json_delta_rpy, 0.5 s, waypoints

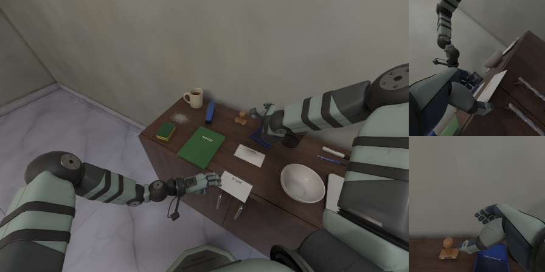R 586 -379 949, 81 11 -58, 32 -91 28, 66, tips 13 0 105, 18 78 105, 3 78 105, -11 79 102. L 362 -111 809, 0 -68 -74, -3 73 -68, 53, tips 13 -6 105, 18 -69 106, 4 -73 105, -10 -74 102. Camera 130 -20 1396, 63 -16 -76, -24 -97 0

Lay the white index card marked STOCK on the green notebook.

{"right": {"position": {"x": -0.1, "y": -0.1, "z": 0.1}, "thumb": {"thumb_x": -0.1, "thumb_y": 0.0, "thumb_z": 0.0}, "index": {"index_x": -0.1, "index_y": -0.1, "index_z": 0.0}, "middle": {"middle_x": 0.0, "middle_y": 0.2, "middle_z": 0.0}, "ring": {"ring_x": 0.0, "ring_y": 0.2, "ring_z": 0.0}}, "left": {"position": {"x": 7.7, "y": -13.4, "z": -28.0}, "rotation": {"roll": -15.4, "pitch": -1.1, "yaw": -2.3}, "grip": 0.37, "thumb": {"thumb_x": 0.0, "thumb_y": -12.4, "thumb_z": 0.1}, "index": {"index_x": 0.0, "index_y": 8.4, "index_z": 0.0}, "middle": {"middle_x": 0.0, "middle_y": 14.2, "middle_z": 0.0}, "ring": {"ring_x": 0.0, "ring_y": 13.7, "ring_z": 0.1}}}
